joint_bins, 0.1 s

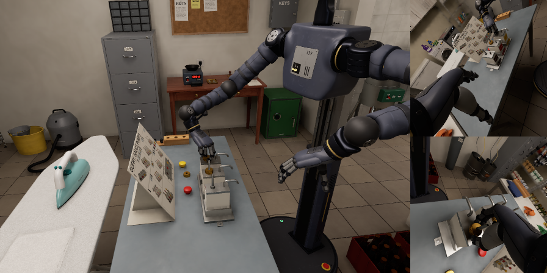R joints 37 24 -43 68 -102 85 91, 499 -135 150, -1 0 -100, -37 93 0, 26, tips 15 26 124, 24 67 125, 6 67 125, -10 40 63, -21 39 56. L joints 74 91 -91 109 114 -46 -51, 420 381 327, 0 0 -100, -57 82 0, 96, tips 15 12 123, 21 -106 124, 4 -106 125, -13 -107 122, -28 -104 102. Torso joints 934. Base. Camera 934 839 807, -36 -81 -46, -91 41 -2

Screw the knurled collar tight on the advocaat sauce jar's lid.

119 130 137 139 121 120 147 31 128 126 129 128 129 129 128 130 129 128 128 128 128 129 127 128 128 128 128 128 128 128 255 128 128 128 128 128 128 128 128 128 128 128 128 128 128 128 128 128 128 128
